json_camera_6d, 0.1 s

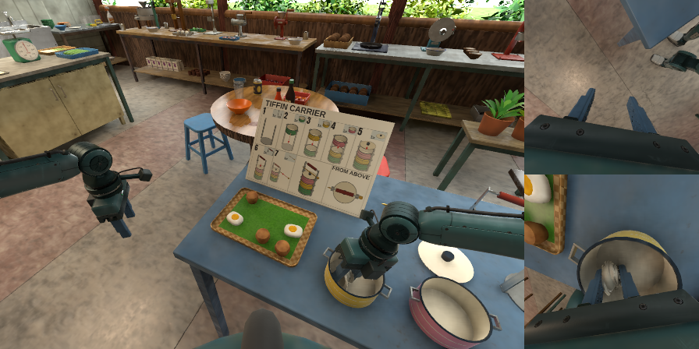R 196 244 538, -27 75 60, 96 16 23, 27. L -357 129 597, 0 77 63, 28 61 -74, 58. Base. Head 0 40. Camera 1384, 0 -77 -64
{"right": {"position": [0.196, 0.244, 0.538], "rotation": [-0.074, -0.640, 0.765, 0.959, 0.164, 0.230], "gripper": 0.027}, "left": {"position": [-0.357, 0.129, 0.597], "rotation": [0.961, -0.173, 0.217, 0.278, 0.609, -0.743], "gripper": 0.058}, "base": [0.000, 0.000, 0.000], "head": [0.001, 0.698]}

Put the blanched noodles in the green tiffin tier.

{"right": {"position": [0.202, 0.232, 0.529], "rotation": [-0.074, -0.639, 0.765, 0.961, 0.159, 0.227], "gripper": 0.023}, "left": {"position": [-0.356, 0.129, 0.597], "rotation": [0.961, -0.173, 0.217, 0.277, 0.608, -0.744], "gripper": 0.058}, "base": [0.000, 0.000, 0.000], "head": [0.003, 0.698]}
